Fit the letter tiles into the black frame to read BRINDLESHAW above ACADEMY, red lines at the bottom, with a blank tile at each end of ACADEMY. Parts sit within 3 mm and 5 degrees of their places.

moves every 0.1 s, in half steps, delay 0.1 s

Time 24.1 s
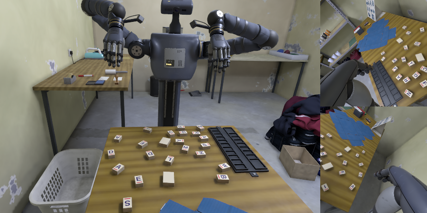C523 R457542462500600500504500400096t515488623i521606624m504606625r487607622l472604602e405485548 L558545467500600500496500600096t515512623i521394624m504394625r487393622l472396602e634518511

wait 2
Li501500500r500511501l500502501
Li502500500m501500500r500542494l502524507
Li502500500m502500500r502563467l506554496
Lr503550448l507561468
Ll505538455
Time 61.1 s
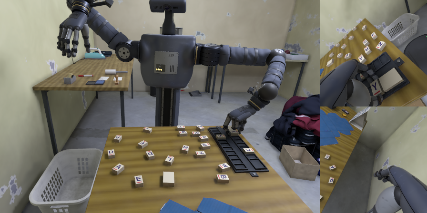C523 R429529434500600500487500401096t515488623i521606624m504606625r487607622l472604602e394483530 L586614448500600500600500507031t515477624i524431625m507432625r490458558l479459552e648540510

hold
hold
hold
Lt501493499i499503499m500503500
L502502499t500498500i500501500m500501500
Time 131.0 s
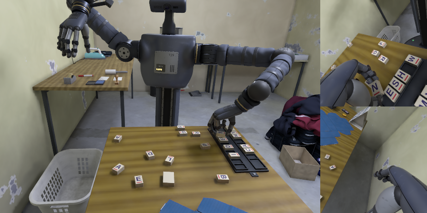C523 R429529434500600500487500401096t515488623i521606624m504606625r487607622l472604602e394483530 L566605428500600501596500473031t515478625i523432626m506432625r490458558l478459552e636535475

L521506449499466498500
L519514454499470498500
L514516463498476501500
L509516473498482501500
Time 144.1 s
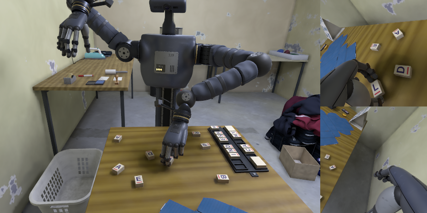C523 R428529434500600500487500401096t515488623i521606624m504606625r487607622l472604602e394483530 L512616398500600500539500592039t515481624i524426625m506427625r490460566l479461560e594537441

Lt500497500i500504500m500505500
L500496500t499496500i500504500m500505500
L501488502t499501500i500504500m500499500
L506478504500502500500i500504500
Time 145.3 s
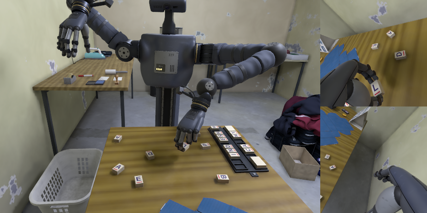C523 R428529434500600500487500401096t515488623i521606624m504606625r487607622l472604602e394483530 L525605404500600500559500580031t515478624i523431625m507432625r491460562l479461556e613528451

L565500531502536499500r499499498l500499498
L564500529502536499500e556514554
L564500529499536498500
L567502530499536498500r500499499l500499499
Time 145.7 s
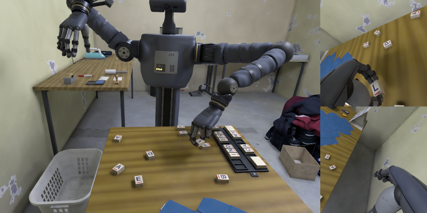C523 R428529434500600500487500401096t515488623i521606624m504606625r487607622l472604602e394483530 L541604412500600500580500559031t515478624i523432625m507432625r490459559l479460553e627529463

L567500530500536500500
L565500531500536500500
L563500530500536500500
L559506527502534499500
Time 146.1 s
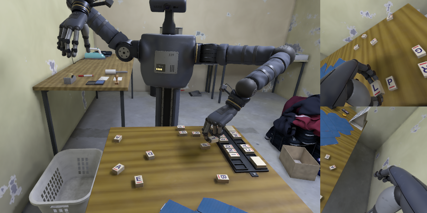C523 R429529434500600500487500401096t515488623i521606624m504606625r487607622l472604602e394483530 L554605418500600500592500539031t515478624i523432625m507432625r490458558l479459552e636533476

L553512523502530499500
L541518519500522500500
L531518514500516500500
L519516510499512498500
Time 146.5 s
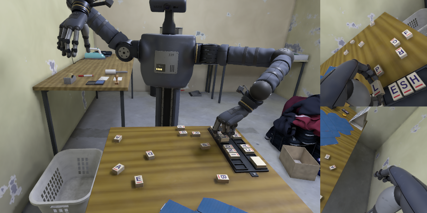C523 R429529434500600500487500401096t515488623i521606624m504606625r487607622l472604602e394483530 L568607424499600500599501515031t515478624i523432625m507432625r490458558l479459552e641537483

L510512505499506498500
hold
hold
hold
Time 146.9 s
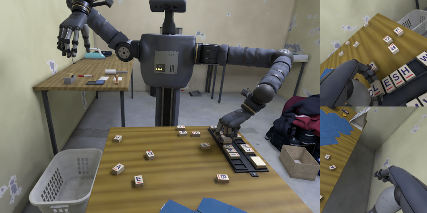C523 R429529434500600500487500401096t515488623i521606624m504606625r487607622l472604602e394483530 L571609426500600500600500509031t515478624i523432625m507432625r490458558l479459552e641538484

L498504501496502500500
L499510503490504502500
L499514503492504501500
L500514500
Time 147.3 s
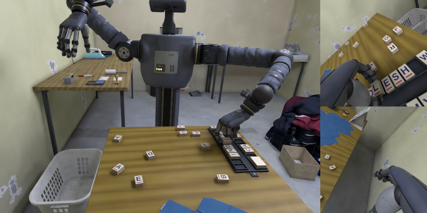C523 R428529434500600500487500401096t515488623i521606624m504606625r487607622l472604602e394483530 L570611426500600496600501508031t515478624i523432625m507432625r490458558l479459552e641538485

L500512500
L500512500
L500510500
L500508500
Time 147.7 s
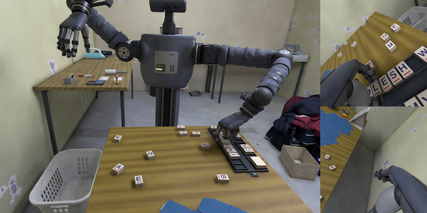C523 R429529434500600500487500401096t515488623i521606624m504606625r487607622l472604602e394483530 L570613426500600495600501507031t515478624i523431625m507432625r490458558l479459552e641539484

hold
hold
hold
Lt500496499i500501500m500502500
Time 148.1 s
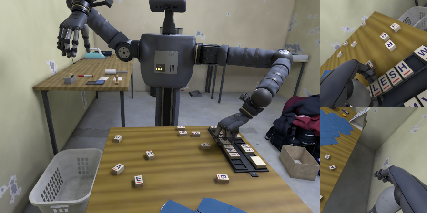C523 R428529434500600500487500401096t515488623i521606624m504606625r487607622l472604602e394483530 L570614426500600495600501507031t515478625i523432625m507433625r490458558l479459552e641539484

L502500499t500499500i500500501m500500501
Lt500501500i500498500m500498500
L500500500t500503500i500497500m500497500
L500496500t500504500i500496500m500496500
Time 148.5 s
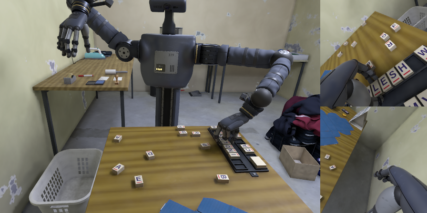C523 R429529434500600500487500401096t515488623i521606624m504606625r487607622l472604602e394483530 L570614426500600495600501507034t515480625i524430625m507431625r490458558l479459552e641539484

L498488501t500507500i500492500m500491500r500500502l500500502
L492478501500496500500t500506500i500491500m500490500r500501504l500500503
L481470501500494500500l500501503e498488501
L463466503500488500500r500500504l500500503e495484493
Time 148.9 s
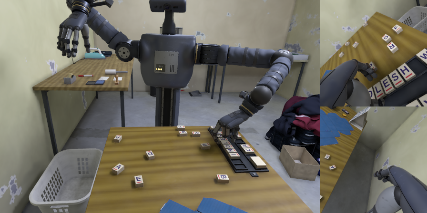C523 R429529434500600500487500401096t515488623i521606624m504606625r487607622l472604602e394483530 L569611426500600495600501509050t515487625i524421625m507421625r490459561l478459555e641538485

L444470504502482499500l500500502e490484480
L425482505502476499500i500499500m500499500r500500502l500500502e483484466
L410492506500470500500r500500502e470480449
L404498506501466502500e460482438
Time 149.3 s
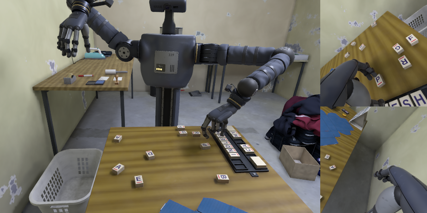C523 R429529434500600500487500401096t515488623i521606624m504606625r487607622l472604602e394482530 L555606427501600496597500524053t515488625i524419625m507419625r490459564l478460558e639535480

L400500508503466501500r500500502l500500501e458496435
L399500510503466501500r500501501
L400500508501466502500l501501501
L400498506499464503500l501501501
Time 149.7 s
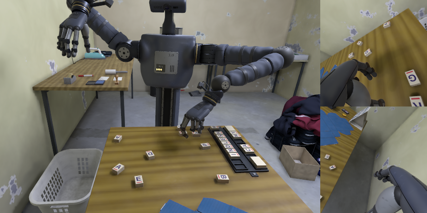C523 R429529434500600500487500401096t515488623i521606624m504606625r487607622l472604602e394483530 L533606428502600498588499547054t515488625i524419625m507419625r490460566l478460559e629533465

L400498506501464502500
L400500506501464502500
L400500506501464502500e394522433
L400500508501466502500e383514439
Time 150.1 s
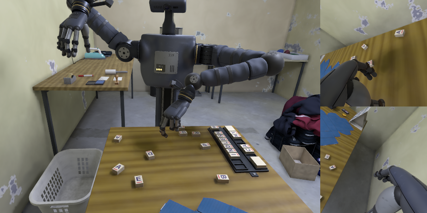C523 R429529434500600500487500401096t515488623i521606624m504606625r487607622l472604602e394483530 L511606430502600498572500569054t515488625i524419625m507419625r490460566l479461559e610537449

L400500508501466502500
L400498508501466502500
L400500508501466502500
L400502508500466500500e367512486
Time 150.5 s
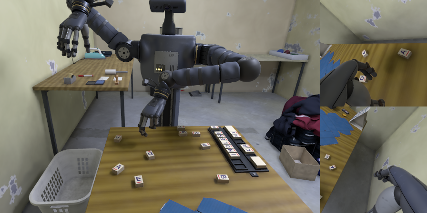C523 R428529434500600500487500401096t515488623i521606624m504606625r487607622l472604602e394483530 L489605431501600500552500585054t515488625i524419625m507419625r490460566l479461559e583541438

L400504508500466500500e373514497
L408508507499470503500e383516508
L420514509499474503500e399520515
L438516506498478501500e423536518
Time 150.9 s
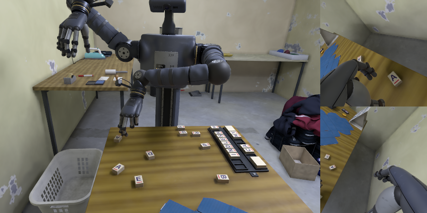C523 R428529434500600500487500401096t515488623i521606624m504606625r487607622l472604602e394483530 L468607433500600500530500595054t515488625i524419625m507419625r490460566l479461559e556545437

L455516504500484500500e445544519
L473516502501490502500e469536514
L485512501e486530509
L494506500
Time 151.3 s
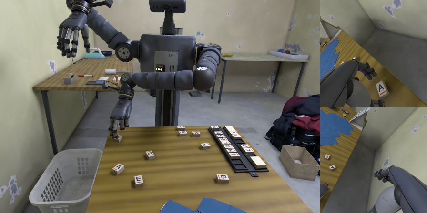C523 R428529434500600500487500401096t515488623i521606624m504606625r487607622l472604602e394483530 L459610433500600500519500598054t515488625i524419625m507419625r490460566l479461559e543553440

hold
hold
hold
L502512499t500495500i500505500m500505500
L501522497e502528506
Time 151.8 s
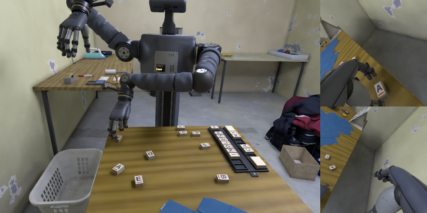C523 R428529434500600500487500401096t515488623i521606624m504606625r487607622l472604602e394483530 L458611433500600500519500598053t515488625i524419625m507419625r490460566l479461559e542555441

L501524497t500495500i500505500m500505500e501536508
L500520500t500496500i500505500m500505500e500526506
L500512500t500496500i500505500m500505500e500522506
L500506500t500496500i500505500m500504500e500520506
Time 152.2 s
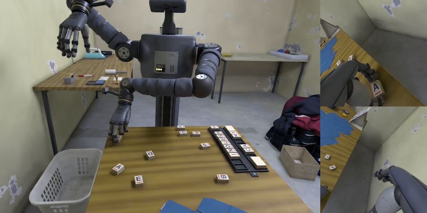C523 R428529434500600500487500401096t515488623i521606624m504606625r487607622l472604602e394483530 L458616433500600500519500598040t515482625i524426625m507426625r490460566l479461559e543560442

Lt499496500i500505500m500504500
Lt499495500i500505500m500504500
L501494502t500498500i500505500m500504500e501508502
L503488501t500497500i500501500m499500500e503508501
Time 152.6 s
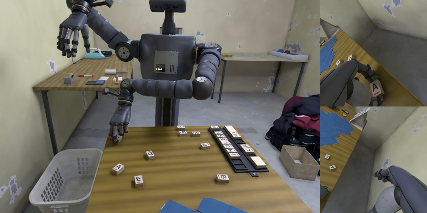C523 R428529434500600500487500401096t515488623i521606624m504606625r487607622l472604602e394483530 L458616433500600500519500598032t515479625i524431626m507431625r490460566l479461559e543563443

L509480501500502500500t501492498i500502499m499502499r500500499l500500499e509498496
L518470502500506500500t501490498i499503499r500500497l500500497
L536466506500512500500i499505499m500504499
L556468507500520500500i499506499m500505499r500500497l501500497
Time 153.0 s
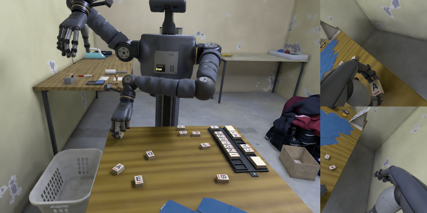C523 R428529434500600500487500401096t515488623i521606624m504606625r487607622l472604602e394483530 L460612433500600500521500598031t515477624i524431626m506430625r490460565l479461558e546563442

L574472509500526500500r500500497l501499498
L586476513500530500500r500500497l501499498
L595484513500532500500m500504499r500500497l500500498e618480494
L597490515500534500500e625478504
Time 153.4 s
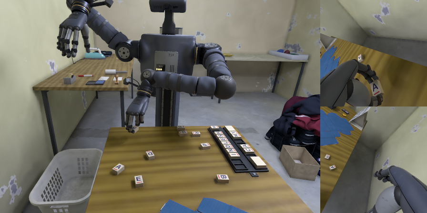C523 R428529434500600500487500401096t515488623i521606624m504606625r487607622l472604602e394483530 L478605436499600500542501591031t515477624i523432626m506431625r490460561l479460555e564560438

L600496516501536497500i500505499r500499498l500499498e628482516
L600500516501536497500e628482529
L598500517500534500500e627480542
L597500519500532500500r499499499e625476553
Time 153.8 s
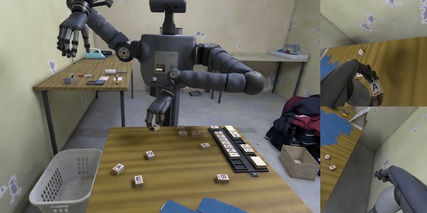C523 R428529434500600500487500401096t515488623i521606624m504606625r487607622l472604602e394483530 L500605439500600499565500576031t515477624i524432626m506431625r491459558l479459552e593556442

L599500518502532499500
L599500518502534499500
L599500518502534499500
L599500518502532499500
